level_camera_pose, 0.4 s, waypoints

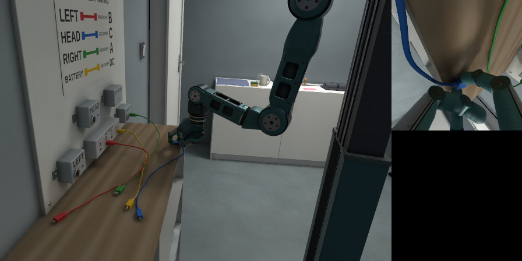R -48 448 1061, -48 73 48, -51 -68 53, 26, tips 0 30 106, 14 8 149, -15 9 150. Base. Camera 455, 2 35 94, 100 -6 0
R488612515452573548449432553026t500500500i500500500m500500500 B500500500

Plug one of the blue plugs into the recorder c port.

R487597514440564547452423543011t500499500i486492492m514491492
